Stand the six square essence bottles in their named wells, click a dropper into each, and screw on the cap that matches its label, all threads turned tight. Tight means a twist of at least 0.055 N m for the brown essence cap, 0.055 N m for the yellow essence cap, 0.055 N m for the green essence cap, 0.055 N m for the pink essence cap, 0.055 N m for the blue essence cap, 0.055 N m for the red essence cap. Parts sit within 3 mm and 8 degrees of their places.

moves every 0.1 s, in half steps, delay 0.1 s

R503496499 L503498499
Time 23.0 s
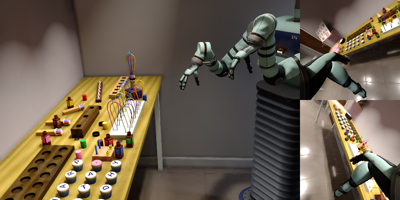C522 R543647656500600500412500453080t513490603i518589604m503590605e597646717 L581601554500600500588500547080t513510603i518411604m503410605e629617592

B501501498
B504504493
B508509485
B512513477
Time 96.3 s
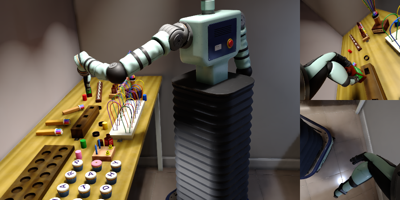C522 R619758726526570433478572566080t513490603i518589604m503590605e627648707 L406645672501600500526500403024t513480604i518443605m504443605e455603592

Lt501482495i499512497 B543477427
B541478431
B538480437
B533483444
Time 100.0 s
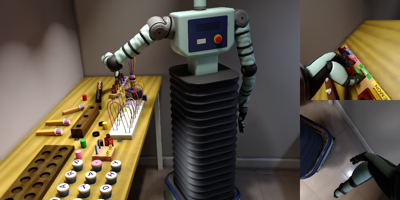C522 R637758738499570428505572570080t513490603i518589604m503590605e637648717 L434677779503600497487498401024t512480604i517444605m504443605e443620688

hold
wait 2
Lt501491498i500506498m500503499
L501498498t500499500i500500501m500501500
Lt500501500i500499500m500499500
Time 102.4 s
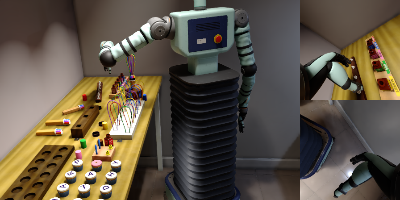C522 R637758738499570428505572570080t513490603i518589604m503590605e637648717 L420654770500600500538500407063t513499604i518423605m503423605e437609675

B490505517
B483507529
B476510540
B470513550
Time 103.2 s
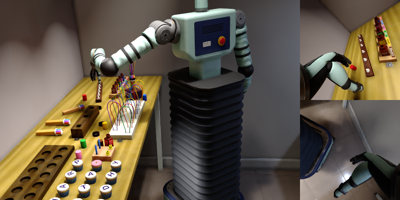C522 R624758732517570430488572569080t513490603i518589604m503590605e629648711 L406654708500600500560500420063t513499604i518423605m503423605e449609615

B455517575
B456517574
B458517571
B461516567
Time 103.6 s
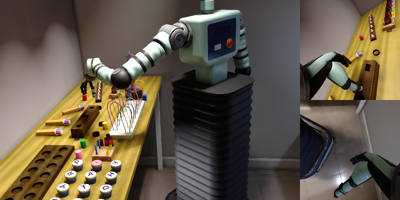C522 R616758725530570435474572565080t513490603i518589604m503590605e625648706 L408654658500600501575500434063t513499604i518423605m503423605e465609580

B465515560
B470513552
B475510542
B482508531
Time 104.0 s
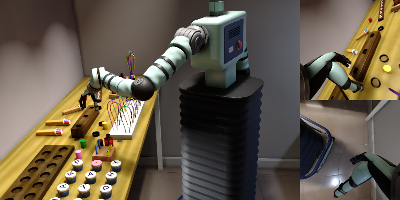C522 R609758717543570443461571558080t513490603i518589604m503590605e622648700 L419654608500600501587501450063t513499604i518423605m503423605e492609542

B489505519
B495502508
hold
hold
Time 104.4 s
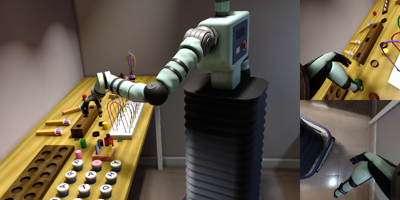C522 R608758715546570445458571556080t513490603i518589604m503590605e621648699 L423654597500600501589501455063t513499604i518423605m503423605e498609536

hold
hold
hold
L516496487500504500500
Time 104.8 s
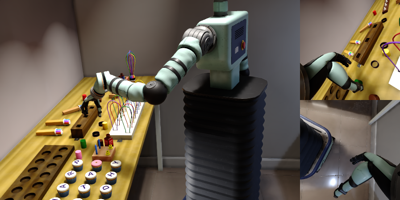C522 R608758715546570445458572556080t513490603i518589604m503590605e621648699 L423654597500600500589500455063t513499604i518423605m503423605e498609536

L531498475500510500500
L546502459500514500500
L560510446500518500500
L565532442500520500500
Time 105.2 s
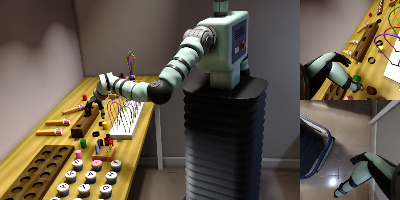C522 R608758715546570445458572556080t513490603i518589604m503590605e621648699 L429654592500600500586500449063t513499604i518423605m503423605e503606530

L556550448500518500500
L535552468500514500500
L515544488498510499500
L503526499
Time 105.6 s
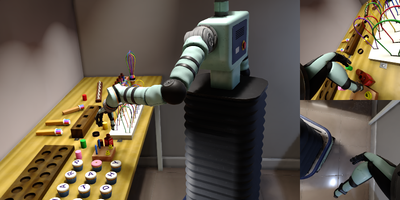C522 R608758715546570445458571556080t513490603i518589604m503590605e621648699 L440664581499600501578501438063t513499604i518423605m503423605e514604523

hold
hold
hold
hold
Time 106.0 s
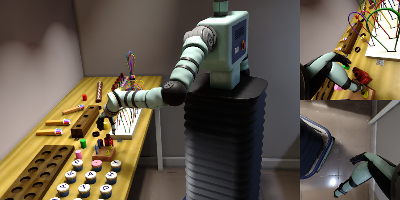C522 R608758715546570445458572556080t513490603i518589604m503590605e621648699 L440668581500600500577500436063t513499604i518423605m503423605e515606523

hold
L501520503t500494500i500506500m500506500e506522509
L498542503500502500500t500488500i500512500m500511500
L498548503t500487500i500512500m500512500
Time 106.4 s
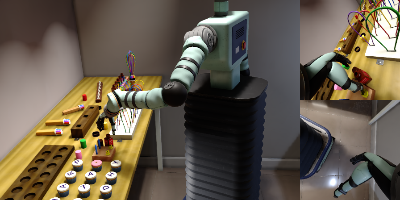C522 R608758715546570445458572556080t513490603i518589604m503590605e621648699 L441671581500600500577500436057t513496604i518426605m504426605e515609525

L501542503t500488500i500512500m500512500
L502526501t500489500i500511500m500512500
L502508501t500491500i500505500m500505500
L502500501t500497500i500504500m500504500
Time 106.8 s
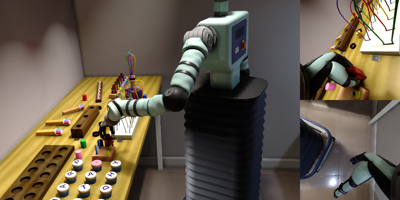C522 R608758715546570445458572556080t513490603i518589604m503590605e621648699 L440679581500600500576500435028t513482605i518441605m504441605e515613527

hold
Lt500492498i500507498m500504498
L499494502t501485496i500510497m500505498
L499480502t501483495i500511497m500505498
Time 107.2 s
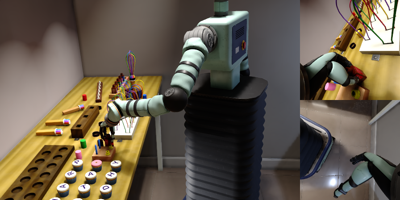C522 R608758715546570445458572556080t513490603i518589604m503590605e621648699 L440679581500600500576500435025t513481604i518443605m503443605e515613527

L500464500500502500500t501482495i499511497m500507498
L502452501500516500500i499512497
L501444503500536500500t501483496
L497432501500554500500e472454491
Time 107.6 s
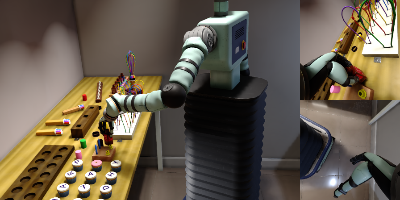C522 R608758715546570445458572556080t513490603i518589604m503590605e621648699 L440670581500600500567500426024t513480604i517444605m503443605e512605524

L491422499500568500500e468464501
L487420498501574498500e459472511
L481420497501576498500
L470426495500576500500
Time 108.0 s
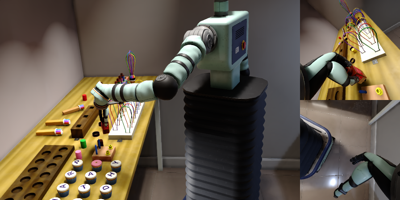C522 R608758715546570445458572556080t513490603i518589604m503590605e621648699 L438656580500600500526500404024t513481604i517444605m503444605e507600525

L458434491500574500500
L447456489500572500500
L443476489500570500500
L457494493500556500500
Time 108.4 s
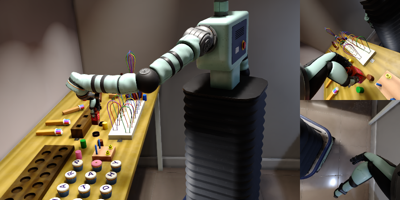C522 R608758715546570445458572556080t513490603i518589604m503590605e621648699 L427644577500600501465501406024t513481605i517444605m503444605e486596541

L473504497497538501500
L489502498497520501500
hold
L504496501
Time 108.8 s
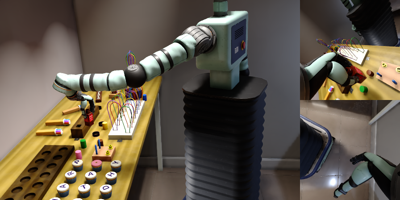C522 R607758715546570445458572556080t513490603i518589604m503590605e621648699 L423645577500600501449501414024t513481605i517444605m503444605e479596550

hold
hold
hold
hold
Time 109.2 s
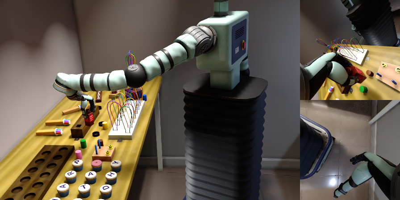C522 R608758715546570445458572556080t513490603i518589604m503590605e621648699 L423645577500600500449500414024t513481605i517444605m503444605e479596550

L504496501
hold
hold
hold
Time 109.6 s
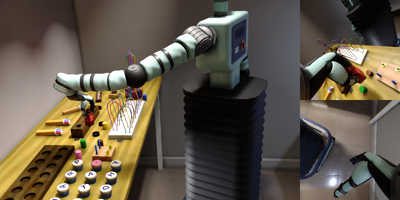C522 R608758715546570445458572556080t513490603i518589604m503590605e621648699 L423645577500600500449500414024t513481605i517444605m503444605e479596550

B501500498
B504499492
L501496503500502500500 B508498484
B512498475
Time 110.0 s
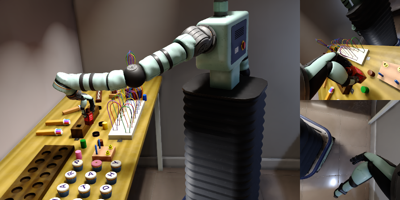C522 R609758715544570444460571557080t513490603i518589604m503590605e621648699 L421645581500600500446500416024t513481605i517444605m503444605e476596554

B516497467
B520496459
B523495452
B526495445
